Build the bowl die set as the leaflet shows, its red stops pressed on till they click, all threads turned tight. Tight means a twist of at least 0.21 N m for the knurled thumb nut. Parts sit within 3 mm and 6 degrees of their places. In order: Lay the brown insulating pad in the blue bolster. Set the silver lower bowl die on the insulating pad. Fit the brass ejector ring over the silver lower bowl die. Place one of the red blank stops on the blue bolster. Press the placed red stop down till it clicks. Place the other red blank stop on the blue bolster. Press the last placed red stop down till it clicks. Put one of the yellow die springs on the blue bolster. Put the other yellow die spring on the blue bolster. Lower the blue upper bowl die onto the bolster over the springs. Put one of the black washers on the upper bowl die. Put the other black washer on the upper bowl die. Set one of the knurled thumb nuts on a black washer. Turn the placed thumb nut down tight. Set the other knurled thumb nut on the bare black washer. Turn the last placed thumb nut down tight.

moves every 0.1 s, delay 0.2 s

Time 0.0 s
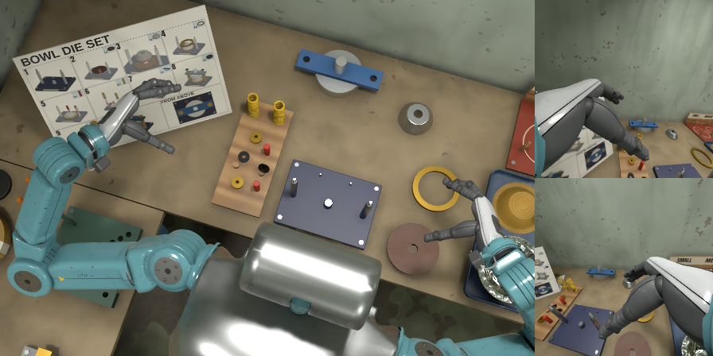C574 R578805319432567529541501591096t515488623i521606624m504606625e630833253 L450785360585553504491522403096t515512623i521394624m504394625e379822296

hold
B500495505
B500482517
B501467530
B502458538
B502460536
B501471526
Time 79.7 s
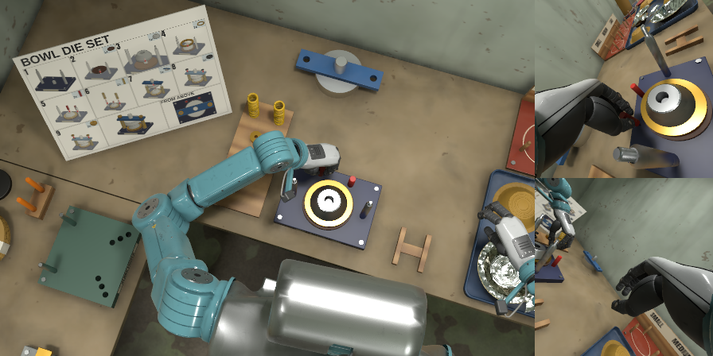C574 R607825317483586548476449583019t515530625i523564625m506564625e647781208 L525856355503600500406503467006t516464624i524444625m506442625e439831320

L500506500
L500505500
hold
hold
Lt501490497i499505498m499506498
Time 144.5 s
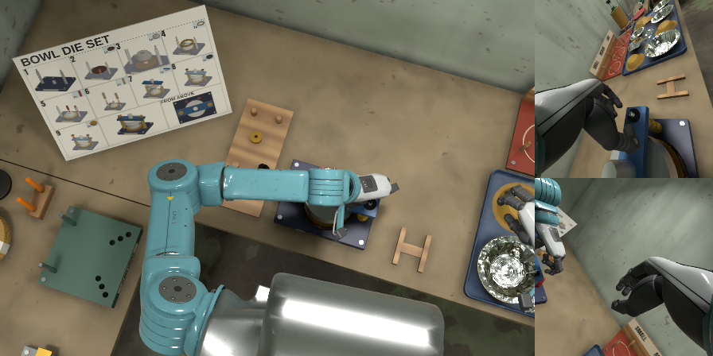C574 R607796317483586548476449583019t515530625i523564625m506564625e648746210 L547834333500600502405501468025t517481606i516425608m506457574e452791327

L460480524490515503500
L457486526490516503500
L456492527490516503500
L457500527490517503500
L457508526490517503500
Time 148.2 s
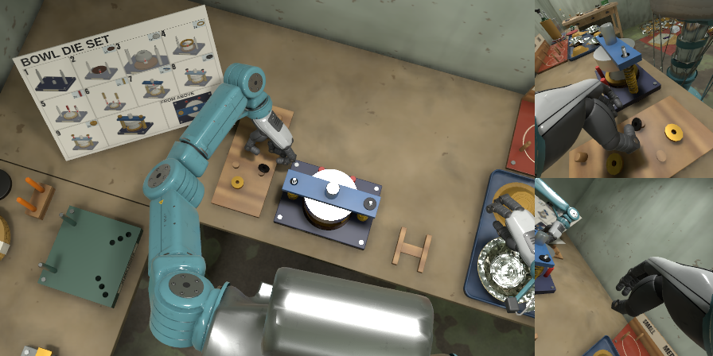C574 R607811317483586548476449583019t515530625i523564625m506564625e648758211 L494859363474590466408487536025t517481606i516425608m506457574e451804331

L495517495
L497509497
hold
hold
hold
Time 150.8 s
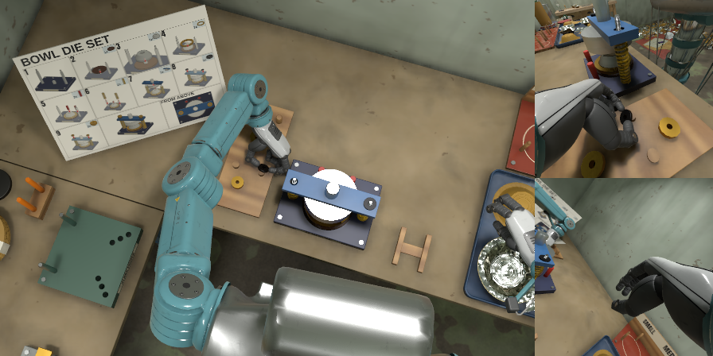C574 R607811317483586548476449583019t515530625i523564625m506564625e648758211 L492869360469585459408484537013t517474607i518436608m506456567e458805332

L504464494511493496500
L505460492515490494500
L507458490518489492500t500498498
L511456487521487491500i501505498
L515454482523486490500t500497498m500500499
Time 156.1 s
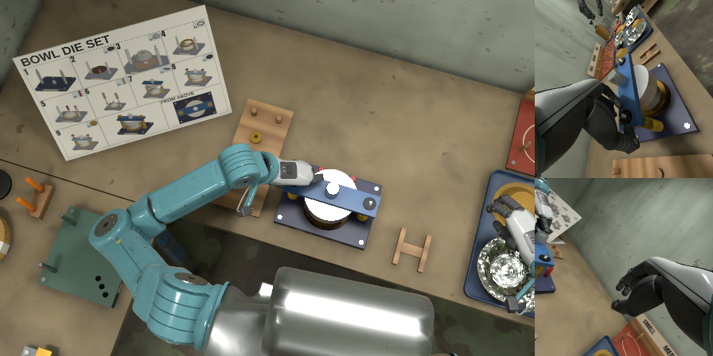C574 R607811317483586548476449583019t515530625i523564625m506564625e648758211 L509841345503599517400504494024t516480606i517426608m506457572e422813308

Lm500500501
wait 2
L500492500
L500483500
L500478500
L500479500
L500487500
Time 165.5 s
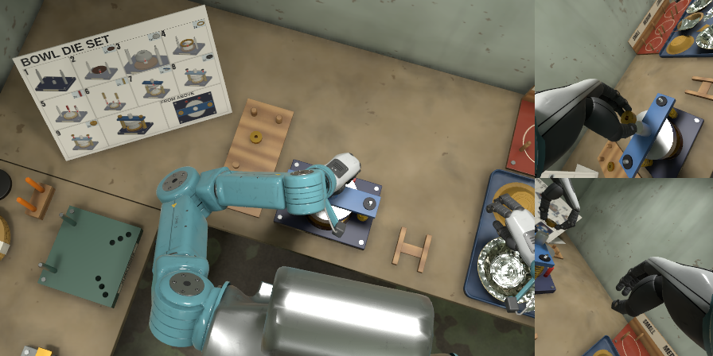C574 R607811317483586548476449583019t515530625i523564625m506564625e648758211 L534818336500600500435500424022t515473624i524436625m507435625e457809328

L523521493e510494504
L512516497e502494505
hold
L500502500500500500500
hold
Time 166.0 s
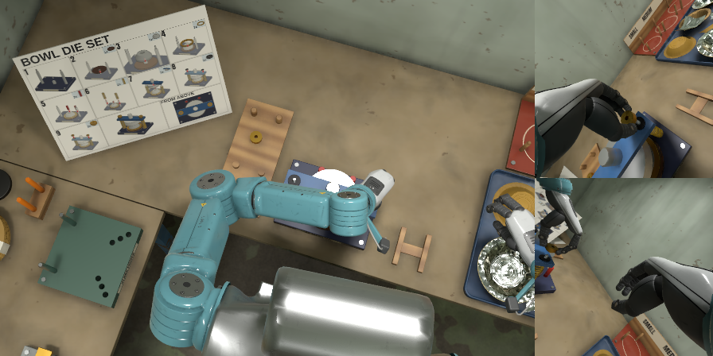C574 R607811317483586548476449583019t515530625i523564625m506564625e648758211 L550829331500600500441500419022t515473624i524436625m507435625e469810327

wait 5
L500501500
L500502500
L500503499499500500500
L500504499
L500505500
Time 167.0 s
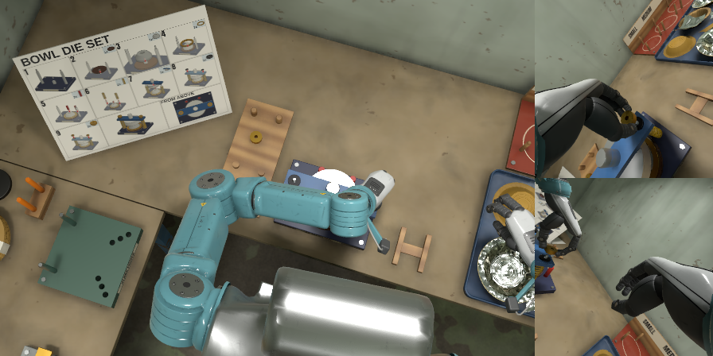C574 R607811317483586548476449583019t515530625i523564625m506564625e648758211 L550830331500600500441500419022t515473624i524436625m507435625e469810327

L500505500
L500505500
L500505500
L500504500
hold
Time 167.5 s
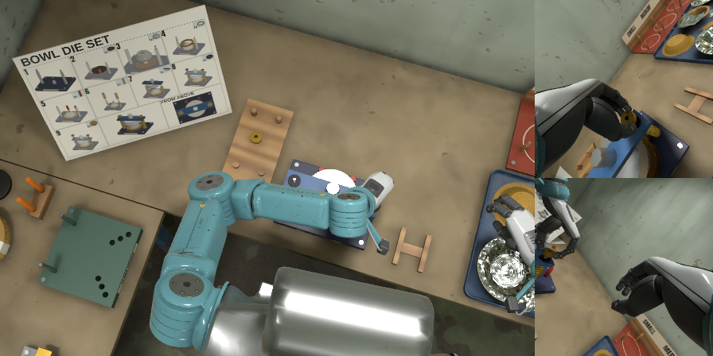C574 R607811317483586548476449583019t515530625i523564625m506564625e648758211 L550832331500600499441500419022t515473624i524436625m507435625e468811326

hold
L500500500500522500500
L500500500500544500500
L499500500500553500500
L500500500500554499500
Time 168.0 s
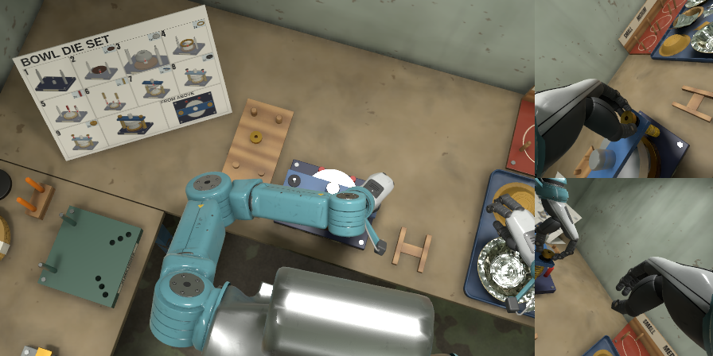C574 R607811317483586548476449583019t515530625i523564625m506564625e648758211 L550833331500600500432500427022t515473624i523436625m507435625e465810327

L500500500499554499500
L500500500499554500500
L500500500500554500500
L500500500500554499500
L500500500500554499500
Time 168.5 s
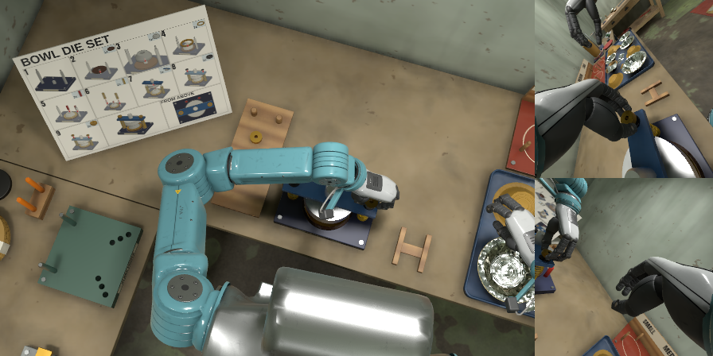C574 R607811317483586548476449583019t515530625i523564625m506564625e648758211 L549833331499600500401499517022t516473624i524436625m507435625e456799335

L500499500500551499500
L500499500500533500500
hold
L500499500500502500500
hold
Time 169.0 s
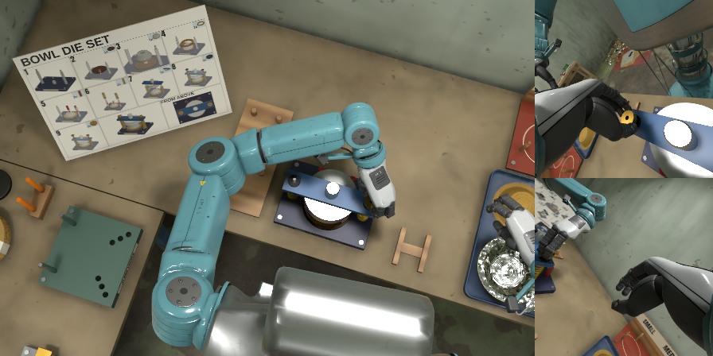C574 R607811317483586548476449583019t515530625i523564625m506564625e648758211 L549833331500600499449501586022t516473624i524435625m507435625e472793338

hold
Lt500491498i500505499m500504499
Lt500497500i500502500m500501500
Lt500501500i500499500m500499500
Lt500501500i499499500m500499500
Lt500502500i499498500m500498500
Lt500502500i500497500m500498500
Lt500506500i500493500m500493500
Lt499508500i500490500m500490500
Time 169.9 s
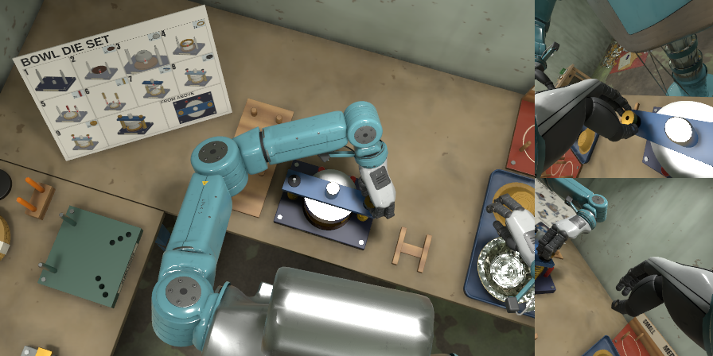C574 R607811317483586548476449583019t515530625i523564625m506564625e648758211 L550833331501600499450501587026t516475624i523434626m507433625e472793338

Li500492500
hold
hold
hold
hold
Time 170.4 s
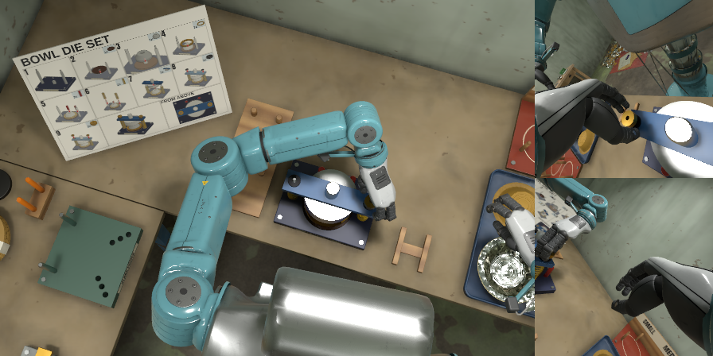C574 R607811317483586548476449583019t515530625i523564625m506564625e648758211 L550833331500600499450501587045t516483624i524423626m507423626e472793338

hold
L497502504501500501500
L493503508
L483502505
L474501501
L475500507
L484500517m500506499
L501500524m499507499
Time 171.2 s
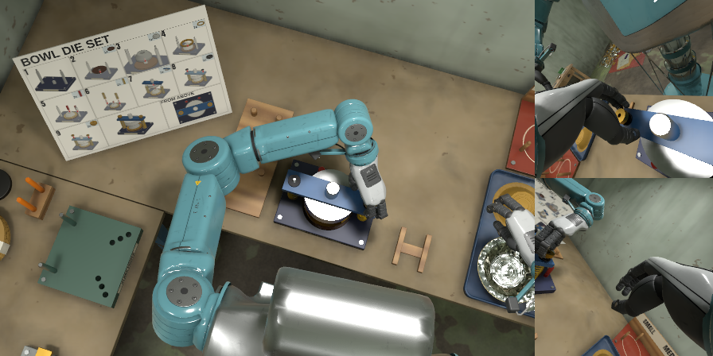C574 R607811317483586548476449583019t515530625i523564625m506564625e648758211 L543834332500600500450500587048t516483624i524423626m506418626e467793338

L515500526m499508498
L528499521m497508498
L538500514m493508499
L532503496m496500501
L518502482i500494500m499498501
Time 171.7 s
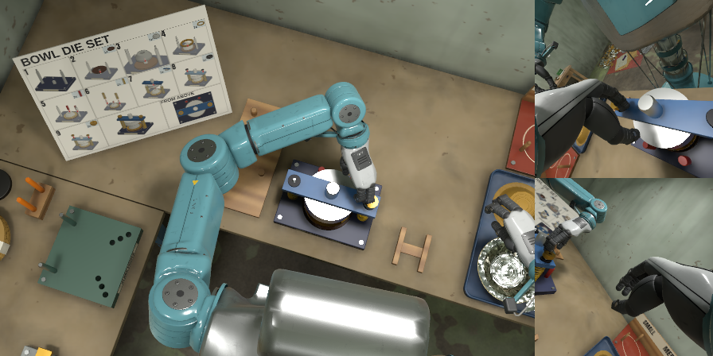C574 R606811316484586548476449583019t515530625i523564625m506564625e648758211 L543833342500600500452501588043t515484624i524424625m509427624e471791339

L500501474i501492501m500496501
L486501473i501492501e477507501
L473501480i502494500
L468500492i502500500
L474500506i501502500
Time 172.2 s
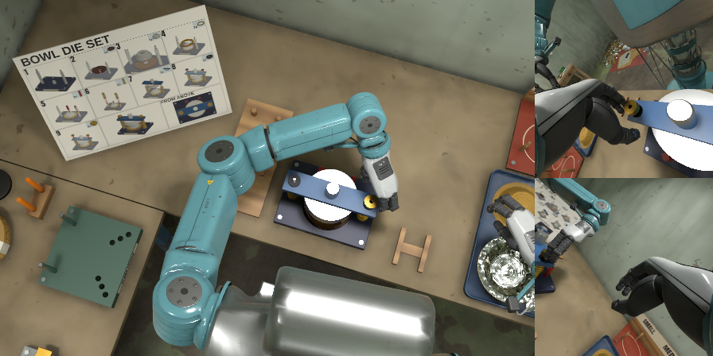C574 R607811317483586548476449583019t515530625i523564625m506564625e648758211 L550834335500600500450500587047t515483624i523420626m506424625e473792338

L484500517i500503500m501506499
L500500524m500507499
L515500527m499508499
L528500521i500501500m498507499
L534501509
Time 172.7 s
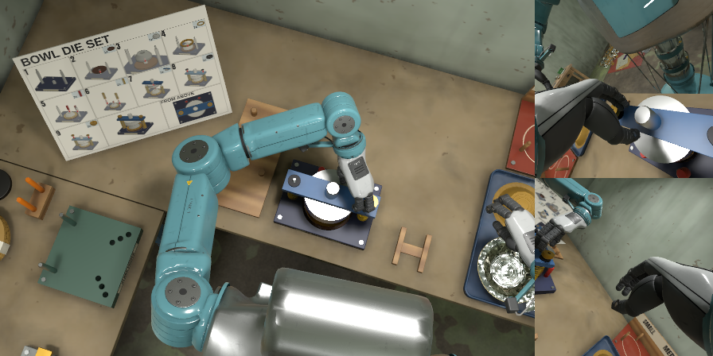C574 R606811316483586548476449583019t515530625i523564625m506564625e648758211 L539834338499600500451500587048t515484624i524422626m509419626e465792339

L528501494m498499500
L517501482i500494500m499497500
L501501475i500492501
L486501472i501490501
L472502479i502492501
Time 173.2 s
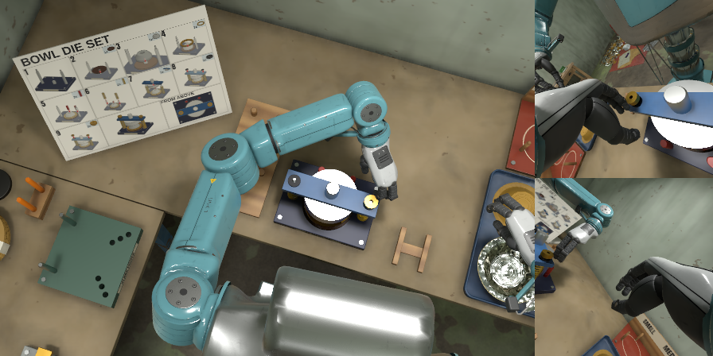C574 R607811317483586548476449583019t515530625i523564625m506564625e648758211 L552833341500600500450500587041t515483624i522430625m506425625e478790338

L468501491i502499500e467503502
L474500506i501502500m501502500
L484500518i500504500m501506500
L500500524
L515500526m499508499
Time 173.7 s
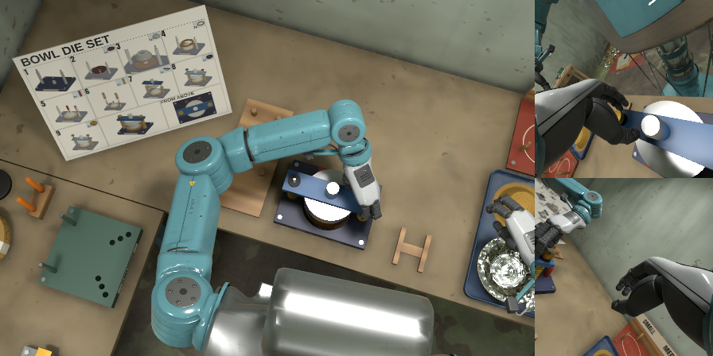C574 R607811316483586548476449583019t515530625i523564625m506564625e648758211 L541834333500600500450499587050t515483624i524419626m507418626e464793338

L528500520
L534501509
L527501494m498498500
L516501482i500494500m499497500
L501501475i501492500
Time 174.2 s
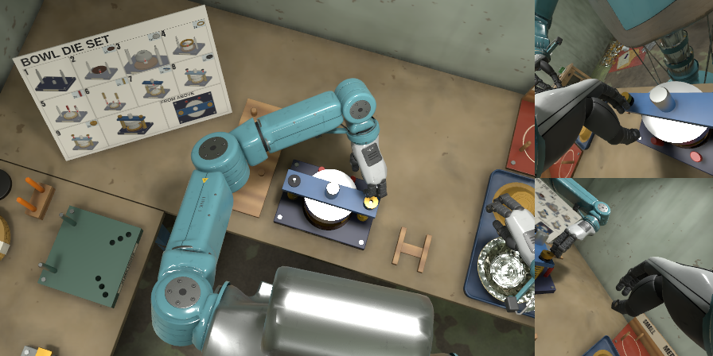C574 R607811317483586548476450583019t515530625i523564625m506564625e648758211 L548834343499600499451500587041t515484624i524428625m507426625e475789339

L489501472i502490500
L488500476i503492500
L497497486i503499500
L504498493i500502500
L503499497499500500500i500504500
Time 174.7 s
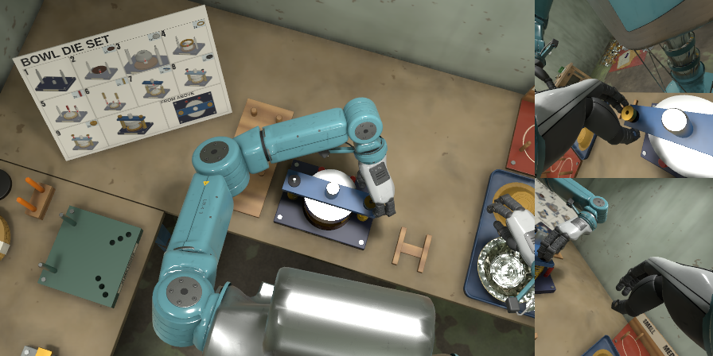C574 R607811316483586548476449583019t515530625i523564625m506564625e648758211 L549834333500600501450499587047t515483624i524420625m506423625e472793338

hold
hold
hold
hold
hold
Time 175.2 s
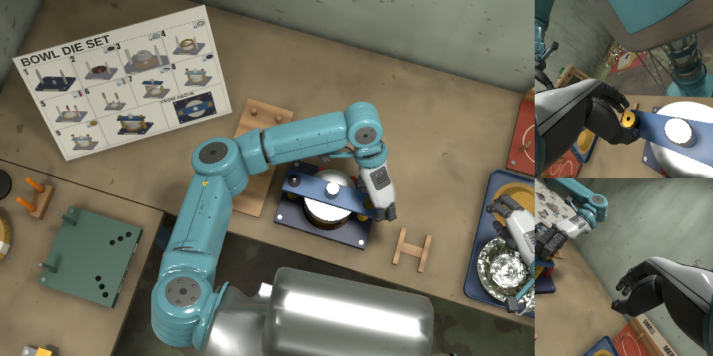C574 R607811317483586548476449583019t515530625i523564625m506564625e648758211 L549833331500600500450500587045t515483624i524422625m506423625e473793337

hold
L498502505
L493503509500501499500
L483502505
L474500501e474500503
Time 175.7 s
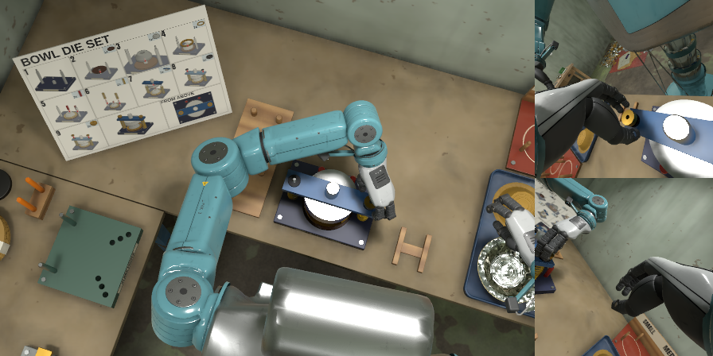C574 R607811317483586548476449583019t515530625i523564625m506564625e648758211 L549834332500600500450500587045t515483624i524423625m506423625e473793338

L475501507m501502500
L483501517m501506499
L499501525m500508499
L515500528m499509499
L530500524m498507499
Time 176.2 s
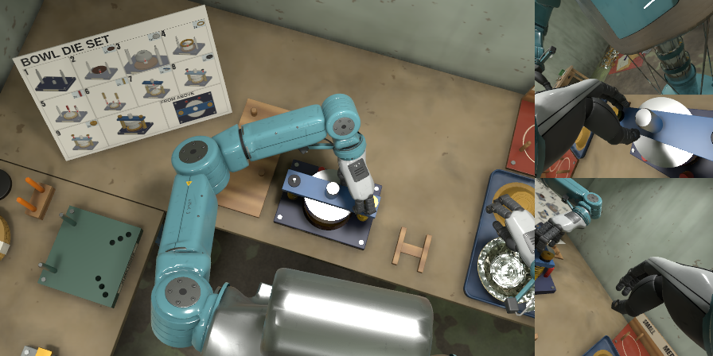C574 R607811316483586548476449583019t515530625i523564625m506564625e648758211 L539834337501600499451501587048t515483624i524423625m508419625e464793338

L537501513m498502500
L531500495m499499501
L519500479m499497501
L500500469501499500500
L487501467501496500500m500498500
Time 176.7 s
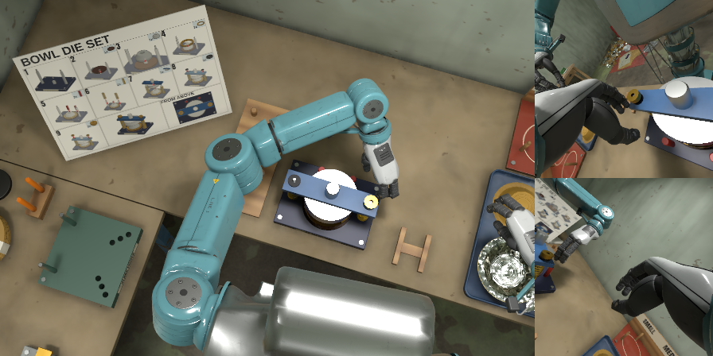C574 R607811317483586548476449583019t515530625i523564625m506564625e648758211 L553834342500600499451501587044t515483624i524423625m506425625e479789338

L487502479500483500500e465511501
L495501492499469500500
L499500499499462500500
L500499500499463500500
L500499500499476500500
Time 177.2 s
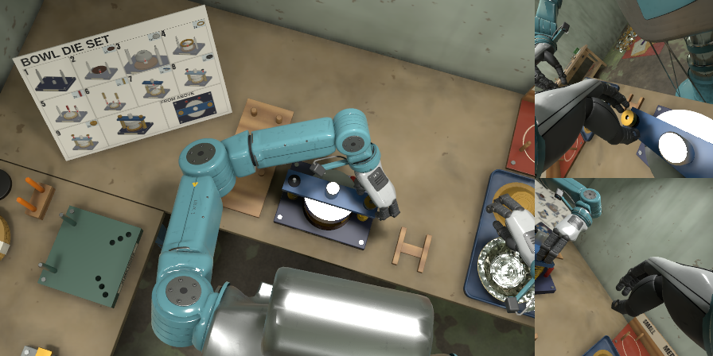C574 R607811317483586548476449583019t515530625i523564625m506564625e648758211 L549834331500600500426500568045t515483624i524423625m506423625e466794338

hold
hold
L500501500500500500500
hold
hold
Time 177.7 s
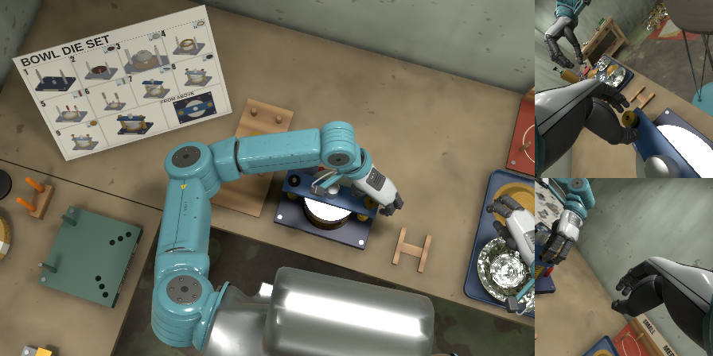C574 R607811317483586548476449583019t515530625i523564625m506564625e648758211 L550834331500600500410500544045t515483624i524423625m506423625e459797337

L500500501500478500500
L500500500500456501500
L499500499500447500500
L500500499500446499500
L501500500500445499500
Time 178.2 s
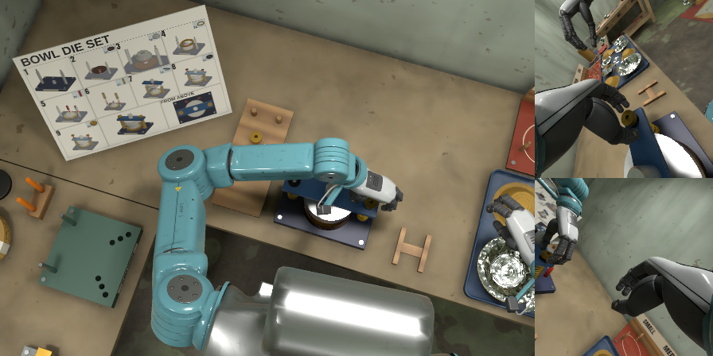C574 R607811317483586548476449583019t515530625i523564625m506564625e648758211 L549834331499600500400499505045t515483624i524423625m506423625e456798336

L501499501500445500500
L501499501500445500500
L501500500501449500500
L500500500501467501500
hold
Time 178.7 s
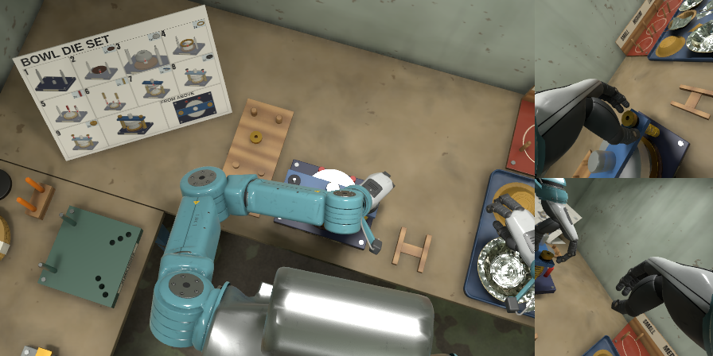C574 R607811317483586548476449583019t515530625i523564625m506564625e648758211 L550834331501600499442500419045t515483624i524423625m506423625e465809328

L500501500500498501500
L500501500
L500500500t500497500i500502500m500503500
Lt500495500i500504500m500505500
Li500504500m500505500
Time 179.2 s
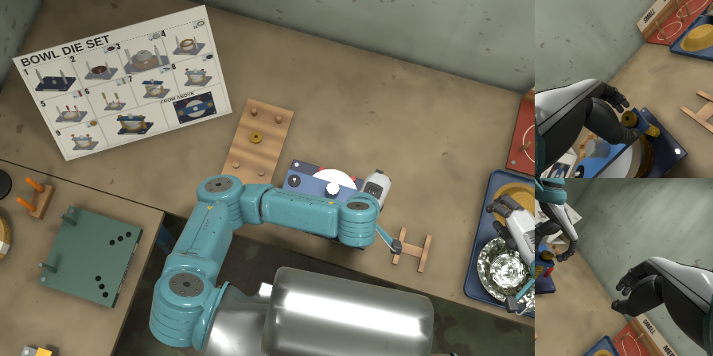C574 R607811317483586548476449583019t515530625i523564625m506564625e648758211 L549834331500600500459500409045t515483624i524423625m506423625e472812325

Lt500495500i500504500m500505500
Lt500496500i500504500m500505500
Lt500496500i500504500m500505500
Lt500496500i500504500m500505500
Lt500496500i500504500m500505500
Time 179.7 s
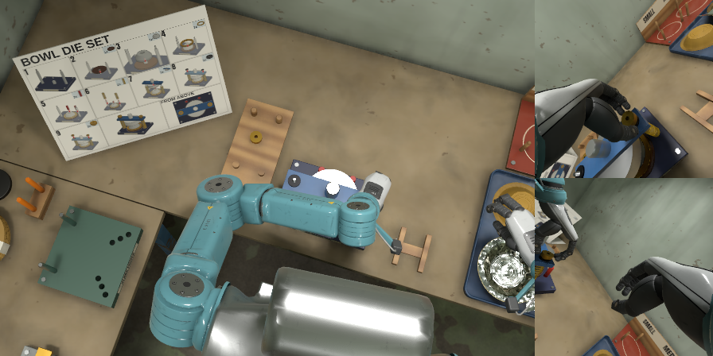C574 R607811317483586548476449583019t515530625i523564625m506564625e648758211 L549834331500600500459500409032t516477624i524429625m506431625e472812325

Lt499496500i500504500m500505500
Lt499501500i500504500m500502500
Li500504501m500500499
Li500504500
Lt500492498i499502499m500504498
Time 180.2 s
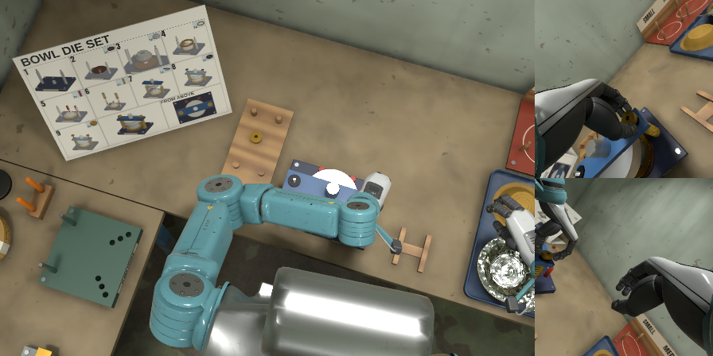C574 R607811317483586548476449583019t515530625i523564625m506564625e648758211 L549834331500600500459500409025t515475625i524435625m506435626e472812325

Lt502479494i498507497m500510497
Lt502477494i498508497m500511497
Lt502476493i498511497m499512496
Lt502475492i498512496m499513495
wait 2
L500500500500520500500m500512495
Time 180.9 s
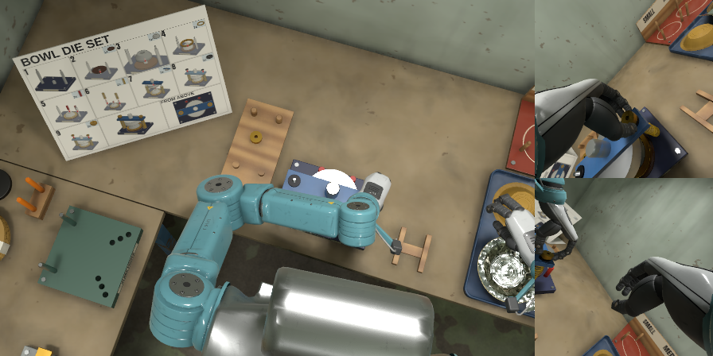C574 R607811317483586548476449583019t515530625i523564625m506564625e648758211 L549834331500600500459500409021t515473624i524436625m506437625e472812325

L500500500500540500500
L500500500500548500500t502473490m500513494
L500500500499549500500t502470488i498514495m500514493
L500500500499550500500t502467487i498515495m500516493
L500500500499550499500t502466486i498516494m500517492
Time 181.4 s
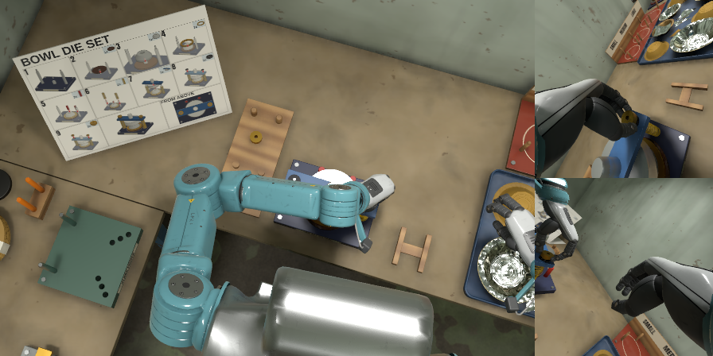C574 R607811317483586548476449583019t515530625i523564625m506564625e648758211 L549834331499600500417500444021t516472624i523436625m506437625e462808329

L500500500499549499500
L500500500500549499500
L500500500500549500500
L499500499500549500500
L499500499500550500500t497467486i497517494
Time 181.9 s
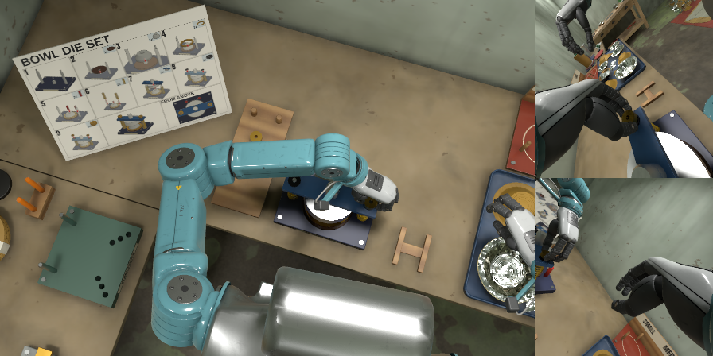C574 R607811317483586548476449583019t515530625i523564625m506564625e648758211 L550834331500600500405500530021t519472624i524435625m507437625e456797336

L499500498500550500500
L498500498500550500500
L498499498500547500500
L497499498500531501500t493468486i498519493m499514493
L496499499500513501500
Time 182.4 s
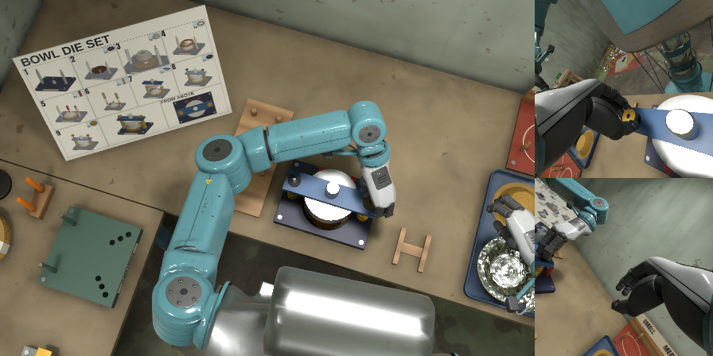C574 R607811317483586548476449583019t515530625i523564625m506564625e648758211 L550834331501600500463500593019t522471624i524434625m506439624e474791338

Lt489468486
hold
hold
L497499499t489468486
L499500500500500500500
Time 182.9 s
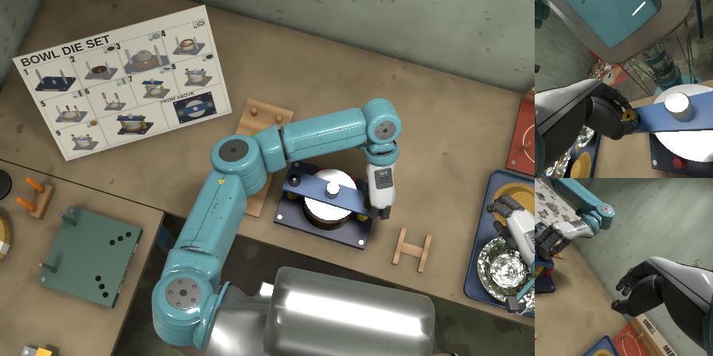C574 R607811317483586548476449583019t515530625i523564625m506564625e648758211 L550834331501600500480501598019t522471624i525434625m505440624e481789337

Lt488468486
hold
hold
Lt489472489i497516495m500512494
Lt495488497i499507499m500505498
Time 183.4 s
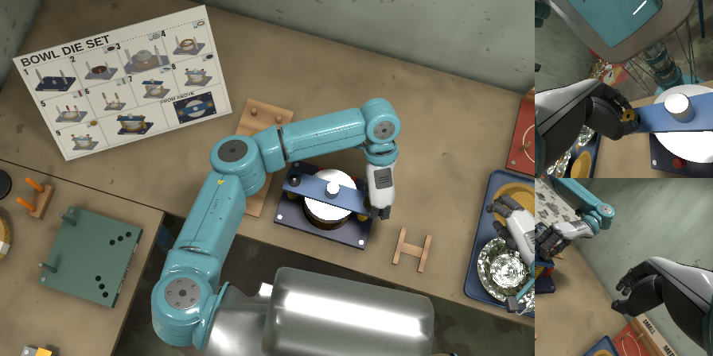C574 R607811317483586548476449583019t515530625i523564625m506564625e648758211 L550834331501600499479501598019t521471624i525434625m505439624e481789337

Lt501500500i500499500m501500500
Lt501501500i500499500m500499500
Lt500501500i500498500m500498500
Lt499502500i500498500m500498500
Lt498504500i500496500m500495500
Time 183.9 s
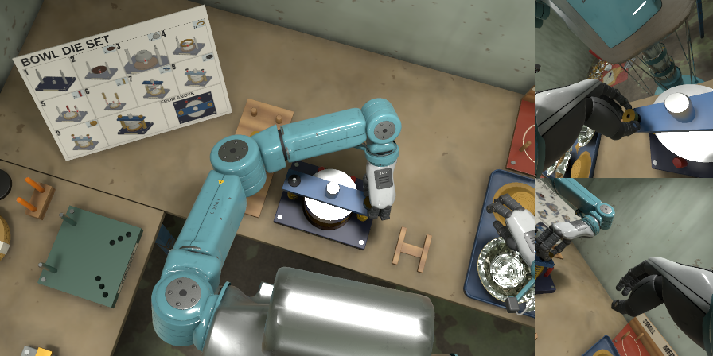C574 R607811317483586548476449583019t515530625i523564625m506564625e648758211 L550834331501600499480501598023t522473624i525432626m505438625e481789337

Lt496510500i499491500m501486500
Lt495510500m502483500
Lm502489500
Lt497503500m501497500
Li499500500
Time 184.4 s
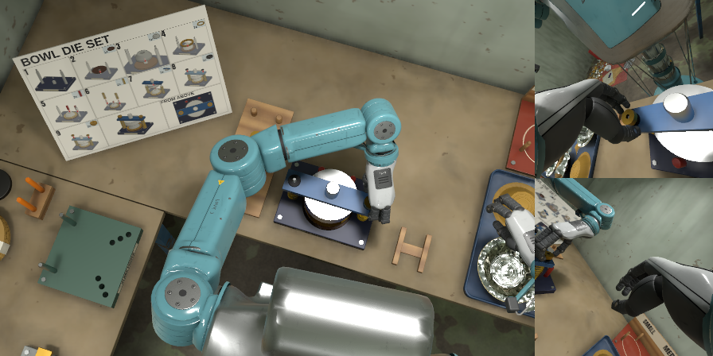C574 R607811317483586548476449583019t515530625i523564625m506564625e648758211 L550834331501600500480501598044t518482624i525424626m506423625e481789337

hold
Lt499500500
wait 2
L496488502500501501500t500499500i500501500
L489475505t500494500i500503500m500502500
L479469513502496499500t500499500i500501499m500501500
L470470520503490497500
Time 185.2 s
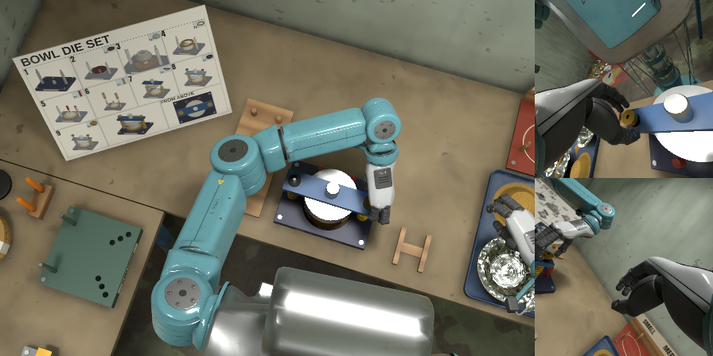C574 R607811317483586548476449583019t515530625i523564625m506564625e648758211 L549833332500600500481501598046t515484624i524423626m506422625e481788338

L463473524504483495500i500499500
L459477526505479493500e438492505
L457482527506477492500e435495498
L456488528506476493500e437498491
L455495529505476493500e440500485
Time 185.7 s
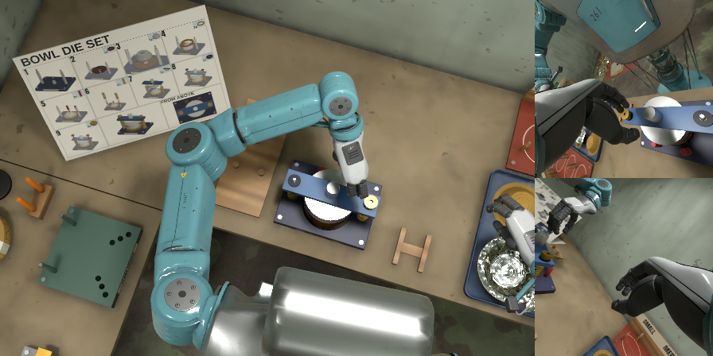C574 R607811317483586548476449583019t515530625i523564625m506564625e648758211 L534818342507600507459496591044t515483624i524424625m506423625e459784342

L456501530505477493500e442500480
L457511528506477493500
L459521526506476493500
L464530523506476492500
L469538521507477492500
